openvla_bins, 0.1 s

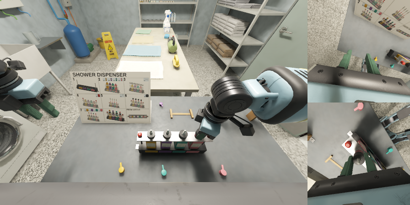R 188 120 409, 1 67 75, -48 66 -58, 33. L -358 39 341, 1 66 75, 99 -12 10, 42. Base. Head 0 48. Camera 1333, 0 -67 -74

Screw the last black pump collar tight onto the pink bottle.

128 129 129 128 128 128 1 128 128 128 128 128 128 98 128 128 128 128 128
